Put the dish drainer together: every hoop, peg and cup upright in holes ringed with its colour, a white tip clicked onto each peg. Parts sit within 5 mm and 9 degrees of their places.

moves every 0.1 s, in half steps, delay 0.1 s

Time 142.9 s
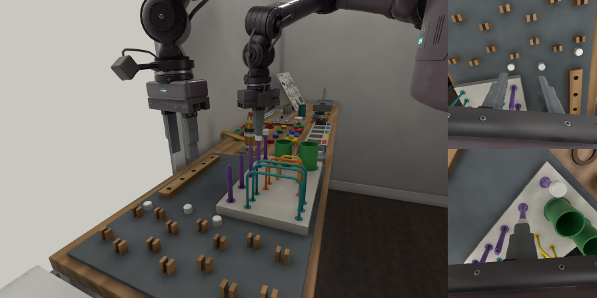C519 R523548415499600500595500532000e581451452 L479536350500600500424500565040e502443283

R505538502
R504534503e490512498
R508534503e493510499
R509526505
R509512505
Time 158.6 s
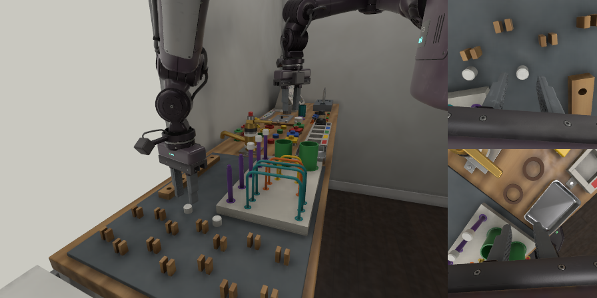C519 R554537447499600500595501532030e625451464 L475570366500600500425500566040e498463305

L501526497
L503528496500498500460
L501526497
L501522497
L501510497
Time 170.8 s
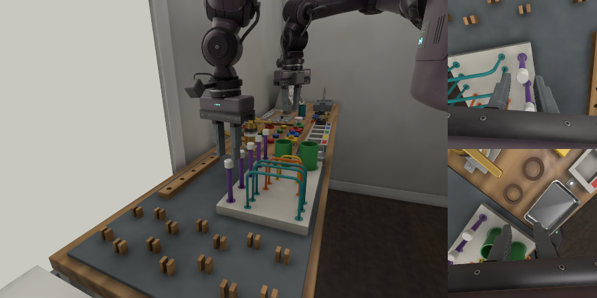C519 R555537447499600500595501532030e625451464 L500546368500600500425500566032e500450298

L501498497500500500468
hold
hold
hold
hold
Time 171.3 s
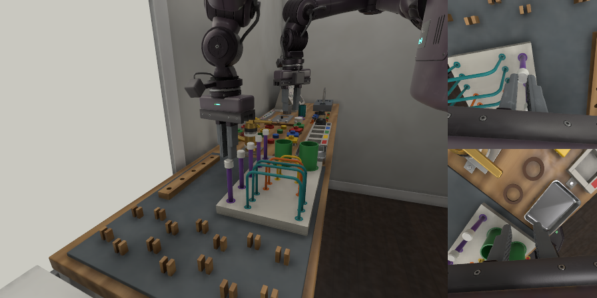C519 R554537447499600500595501532030e625451464 L500546367500600500425500566005e500450298

hold
L501504497
L501512497
L501518497
L501520497
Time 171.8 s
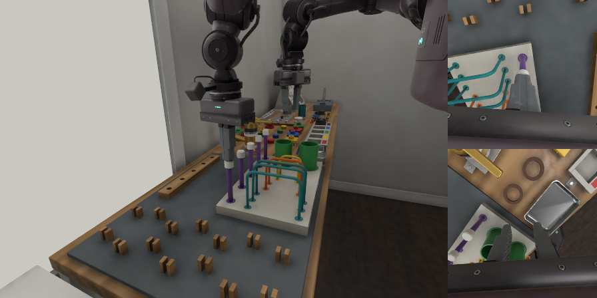C519 R555537447499600500595501532030e625451464 L500548367500600500425500566000e499451298

L503526496e499508512
L502536495
L497534495
hold
L499524489
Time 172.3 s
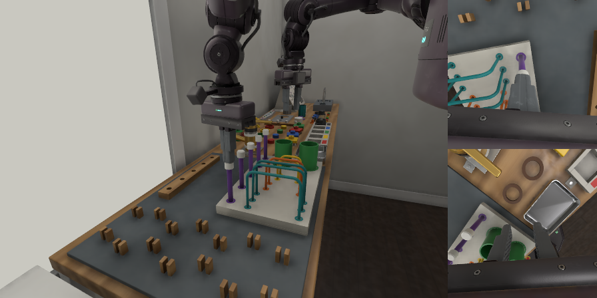C519 R555537447499600500595501532030e624451464 L500549369499600501425499566000e499451299

L501510488
L502502490
hold
hold
L503486496
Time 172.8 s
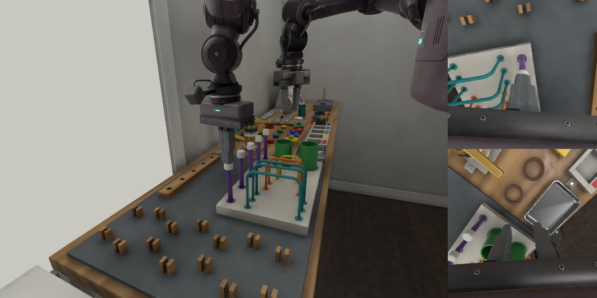C519 R554537447499600500595501532030e624451464 L500549368500600500425500566000e499451298

L502468495
L498452492
L496446487500500500540e509470487
L489438472500500500540e516452474
L482436455500498500540e520450459
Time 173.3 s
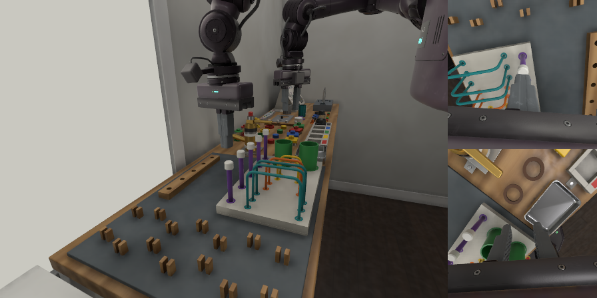C519 R554537447499600500595501532030e625451464 L499538366500600500425500566000e501446296

L477436444500500500540e520458450
L474440442500500500540e525458452
L479454452500500500540e523466464
L487470469500500500540e514482478
L494484483500500500529
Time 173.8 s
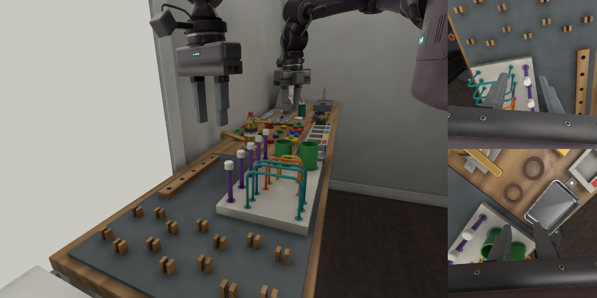C519 R554537447499600500595501532030e625451464 L493523353500600501425500566048e507434282

hold
hold
hold
hold
L509506513500500500460
L518514531500500500460
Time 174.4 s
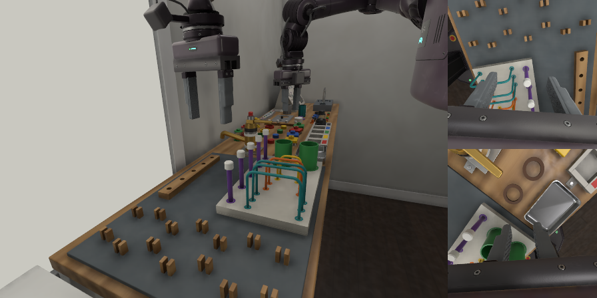C519 R554537447499600500595501532030e625451464 L492521352500600501424500566070e508433280

L528524553498500501460
L537534571500500500460
L541536580500500500460
L541538580500500500462e499518589
L540540572e503520583
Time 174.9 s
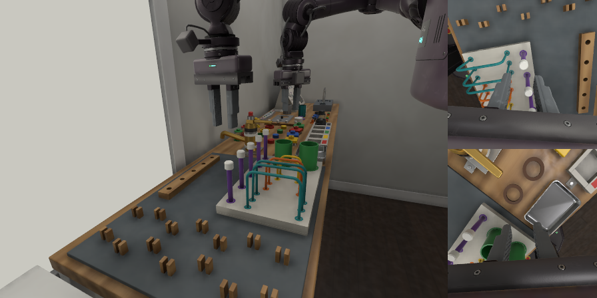C519 R554537447499600500595501532030e625451464 L500529368500600500425500566025e505436297

L534542559e503526570
L524544540e501528551
L512544521
L506540508
L503534501
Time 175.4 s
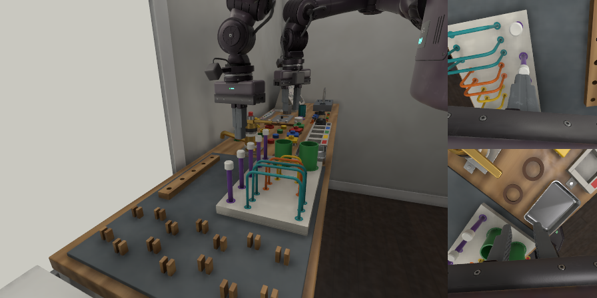C519 R555537447499600500595501532030e625451464 L508541383500600499424501566000e506442313

L502526499
L501522497
L501520497
L501520497
L502526495
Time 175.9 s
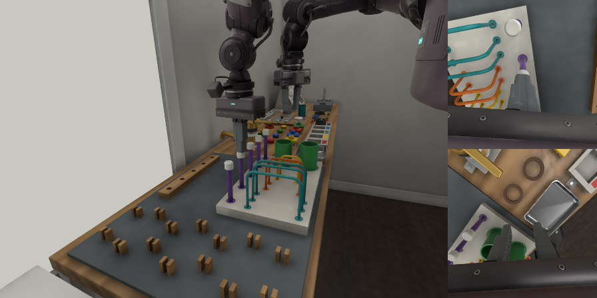C519 R555537447499600500595501532030e625451464 L508548383500600500424500565000e505447315

L501532493
L501532493
hold
L500518491
L500506491
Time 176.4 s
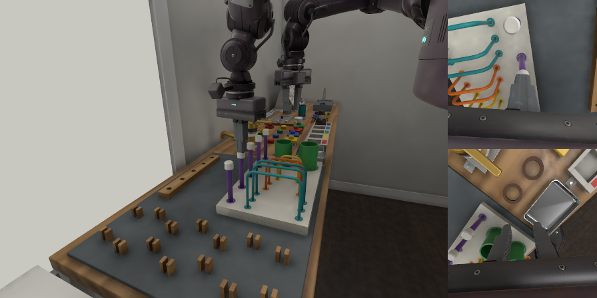C519 R555537447499600500595501532030e624451464 L508549384499600501424499565000e504448316

L501502493
hold
hold
hold
hold
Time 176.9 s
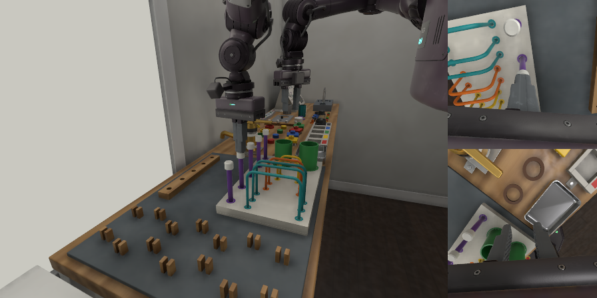C519 R554537447499600500595501532030e624451464 L508549383500600500424500566000e504447315

hold
L500486496
L502470495e507480496
L501454493
L497444486500500500540
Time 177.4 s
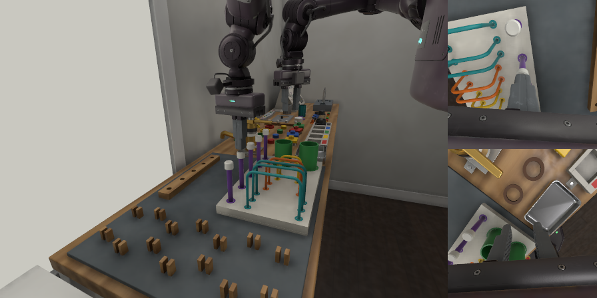C519 R554537447499600500595501532030e625451464 L508546383500600500424500566000e505445315

L488436470500500500540
L481434456500500500540
L475436445500500500540
L474442442500500500540e508468443
L479454452500500500540
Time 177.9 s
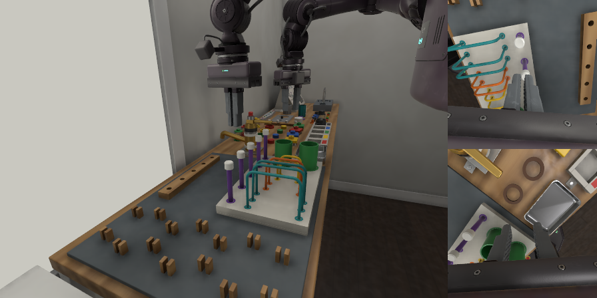C519 R554537447499600500595501532030e625451464 L504529375500600500425500566012e506436303

L489468468500500500540
L495484485500500500529
hold
L501500497
hold
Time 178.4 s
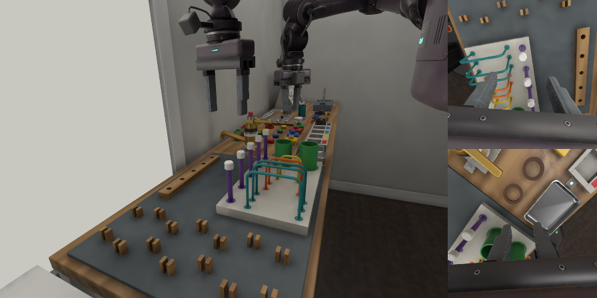C519 R555537447499600500595501532030e625452464 L500521368500600500425500566070e508432295

hold
hold
hold
hold
hold
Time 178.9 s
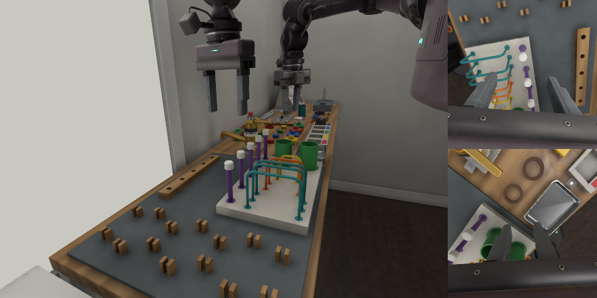C519 R555537447499600500595501532030e625452464 L500522367500600500425500566070e508432295

hold
hold
hold
hold
hold
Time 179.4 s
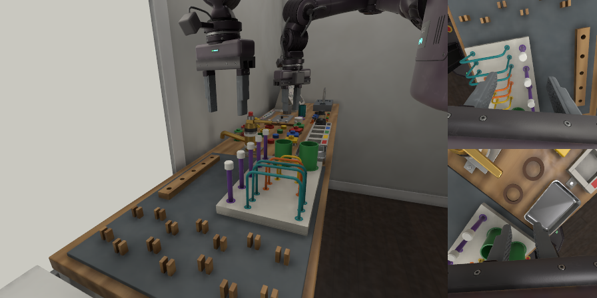C519 R554537447499600500595501532030e625452464 L500522368500600500425500566070e508432295

done
